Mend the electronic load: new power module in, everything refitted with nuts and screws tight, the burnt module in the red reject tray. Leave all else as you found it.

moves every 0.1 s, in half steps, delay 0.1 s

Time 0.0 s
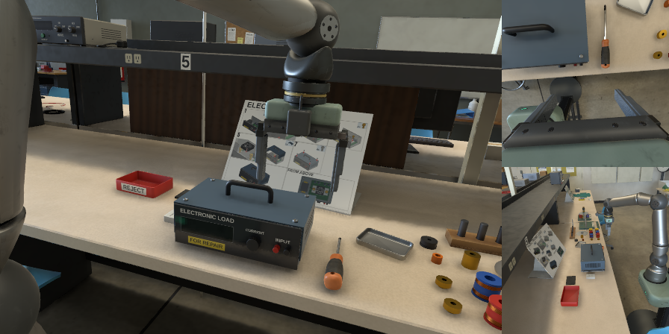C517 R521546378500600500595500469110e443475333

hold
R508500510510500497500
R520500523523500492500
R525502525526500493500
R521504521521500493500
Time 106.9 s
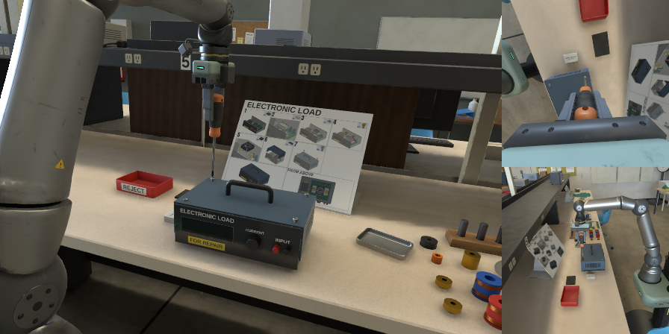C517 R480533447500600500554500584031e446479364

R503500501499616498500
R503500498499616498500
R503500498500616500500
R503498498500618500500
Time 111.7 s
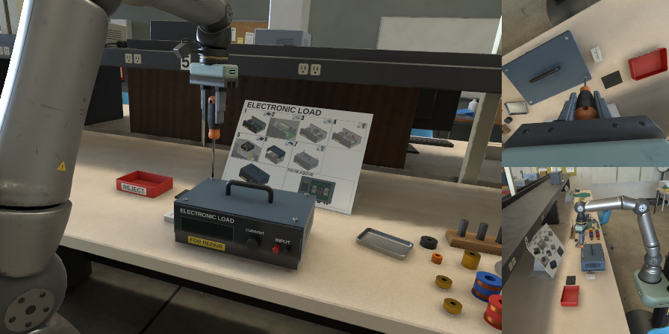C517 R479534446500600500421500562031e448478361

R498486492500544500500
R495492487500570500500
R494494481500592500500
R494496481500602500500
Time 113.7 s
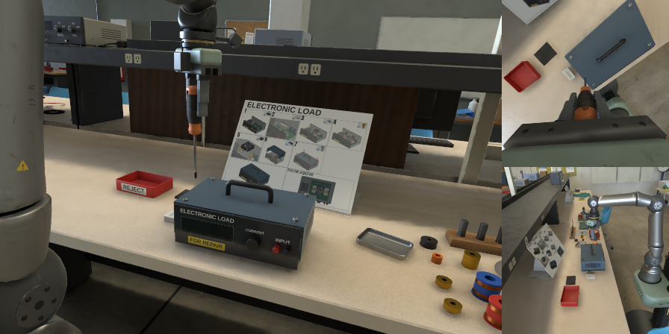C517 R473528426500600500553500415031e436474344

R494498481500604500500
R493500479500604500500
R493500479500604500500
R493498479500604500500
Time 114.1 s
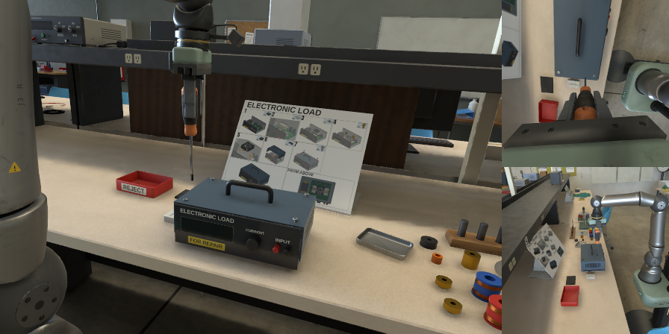C517 R471528422500600500477500403031e434473340

R494498481500604500500
R494500481500604500500
R494500481500602500500
R494498481500596500500
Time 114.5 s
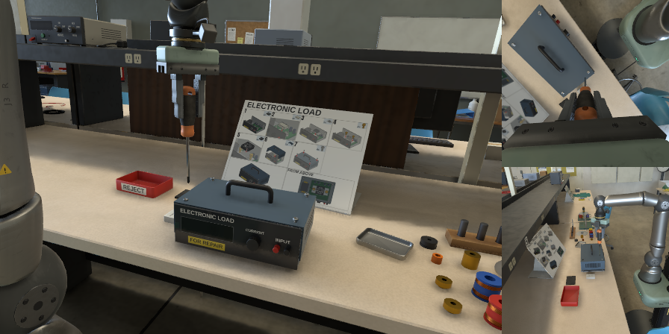C517 R470528417500600500415500448031e431473336

R494498481500588500500
R497500486500566500500
R498500492500542500500
R498500497498520501500
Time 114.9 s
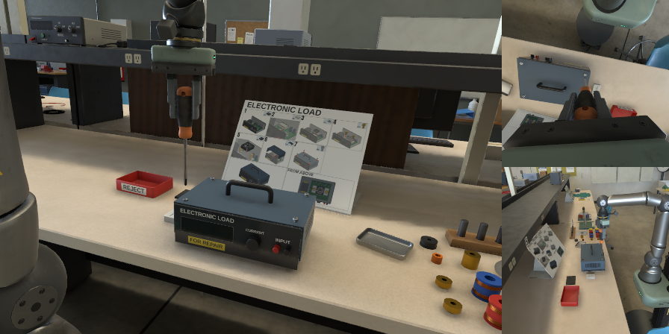C517 R469528414500600500400500509031e429473332

hold
R501500502500500500500
hold
R500502500
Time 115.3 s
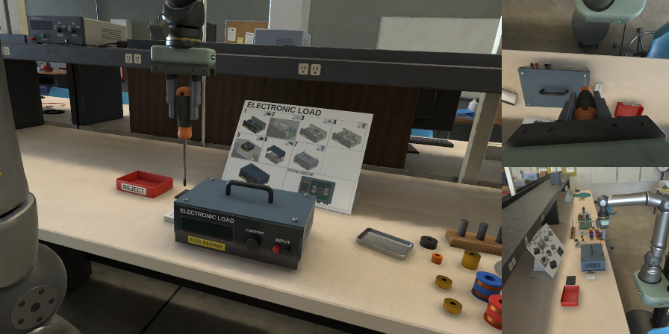C517 R468528413500600500402500518031e429473332

R502514499502502499500
R502524499
R500526500
R500524500
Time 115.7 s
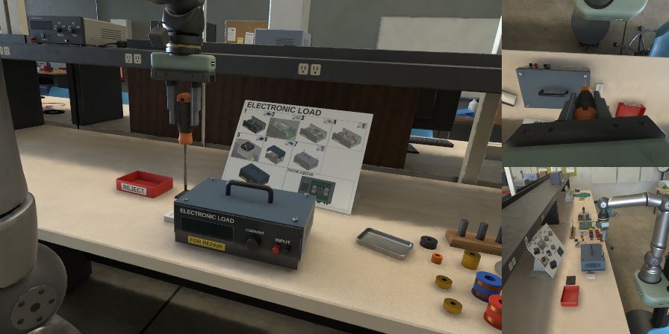C517 R469531413500600500402500519031e429473332

R500522500
R500520500500492500500
R501512502499452498500
R502504499499408498500
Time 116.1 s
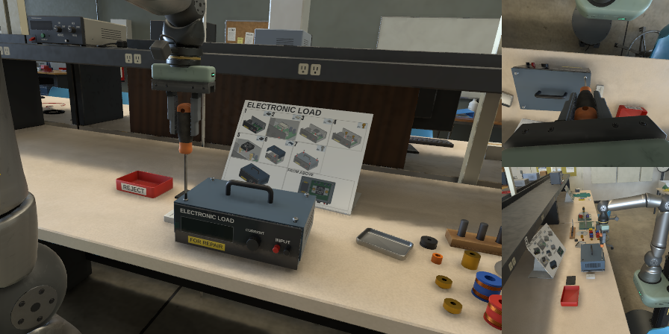C517 R469536413500600500401500512031e429473332

R503504498500386500500
R504504500500382500500
R503504501499382498500
R504504503499382498500
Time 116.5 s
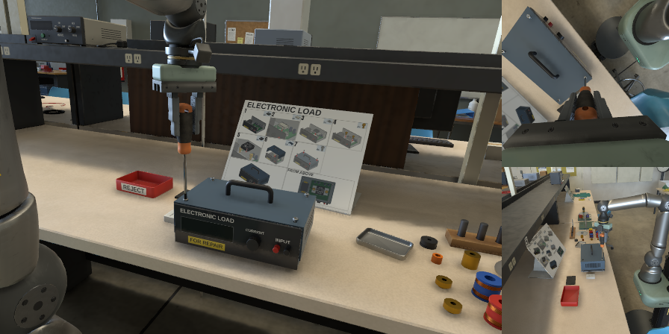C517 R469536413500600501425501434031e429473332

R504504503499382498500
R504504503499382498500
R504504503499382498500
R502504503499382498500
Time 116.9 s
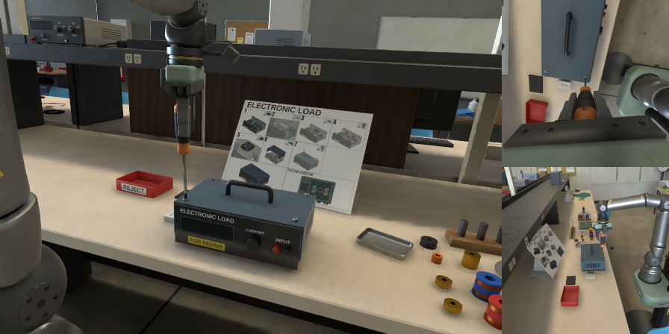C517 R470536414500600501504501400031e430473332

R502504503499382498500
R502504503501384497500
R499504503501382497500
R499504503501382497500
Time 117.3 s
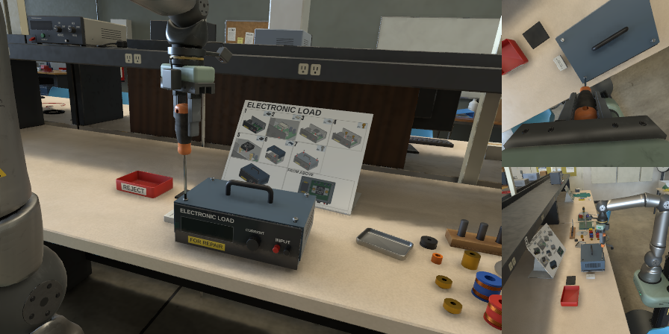C517 R470536414499600500580501440031e431473332

R499504503501382497500
R499504503501382497500
R497504504501382497500
R499504503501382497500
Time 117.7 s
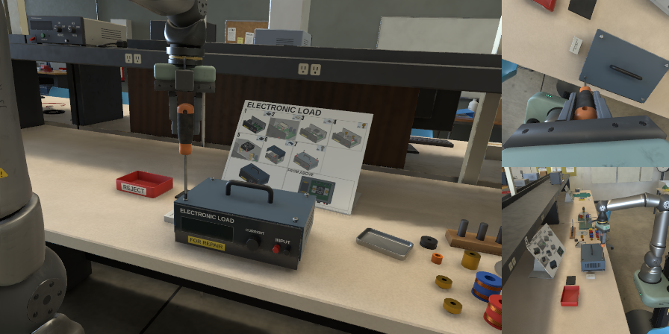C517 R469536415500600500597500524031e432473332

R498504501502382499500
R498504501502382499500
R498504501501382497500
R497504499502382499500
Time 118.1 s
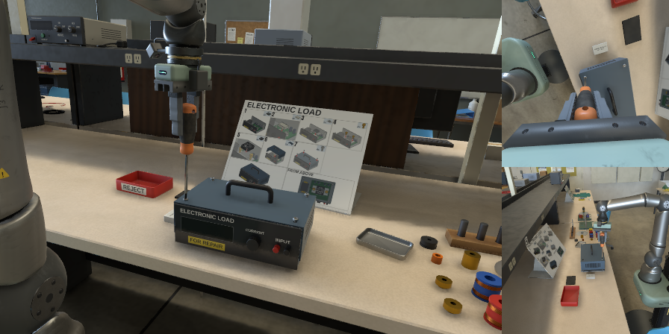C517 R469536414500600500542500591031e432473332

R499504498502382499500
R499504498502390499500
R500504500500432500500
R500504500500476500500
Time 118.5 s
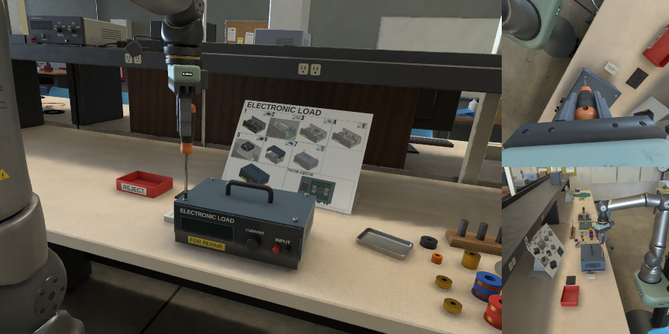C517 R468536414500600500463500593031e433473331

hold
hold
R501496502
R501488502500508500500
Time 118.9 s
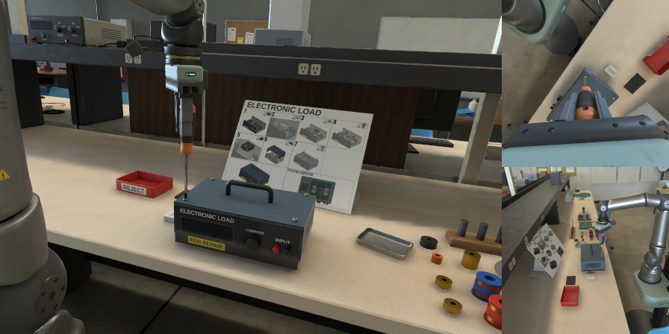C517 R468536414500600500459500591031e433473330

R501488502502548499500
R499496503502592499500
R499500503501612502500
R502500503501616502500
